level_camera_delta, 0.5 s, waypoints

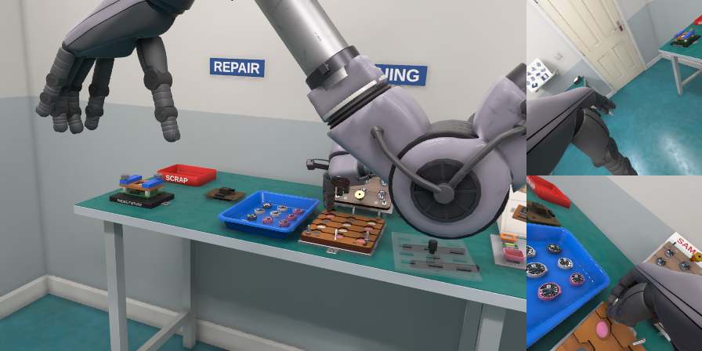R 194 379 1158, 0 99 11, 5 -11 99, 4, tips 15 41 124, 22 61 125, 5 59 125, -11 40 64, -27 38 57. L -146 73 475, 0 100 0, 91 0 -41, 96, tips 15 12 123, 26 -105 124, 5 -106 125, -16 -106 122, -40 -102 103. Base. Camera 421, 1 25 97, 100 -4 0

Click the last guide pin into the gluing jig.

R500501494500500500503t500498500i500501500m500501500r500500500l500500500 L500500500 B500500500
